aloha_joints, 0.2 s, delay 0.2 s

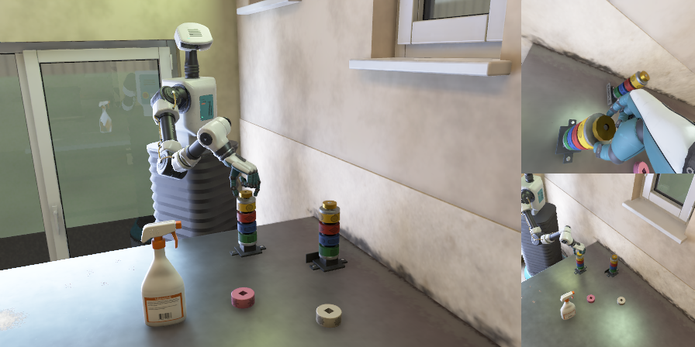R joints 38 31 91 48 -95 -25, 561 -363 213, -1 -2 -100, 86 52 -2, 32, tips 15 14 124, 15 79 125, 6 43 74, -10 40 66, -22 40 59. Torso joints 360. Base. Camera 1416 -1450 665, -57 78 -27, 81 58 -3
[0.671, 0.535, 1.588, 0.832, -1.658, -0.429, 0.33, 0.015, 0.014, 0.124, 0.015, 0.079, 0.125, 0.006, 0.043, 0.074, -0.010, 0.040, 0.066, -0.022, 0.040, 0.059, 0.360, 0.000, 0.000, 0.000]

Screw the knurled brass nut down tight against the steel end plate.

[0.860, 0.521, 1.289, 1.034, -1.856, -0.983, 0.23, 0.015, 0.019, 0.124, 0.015, 0.070, 0.125, 0.007, 0.043, 0.074, -0.010, 0.040, 0.066, -0.021, 0.040, 0.059, 0.360, 0.000, 0.000, 0.000]
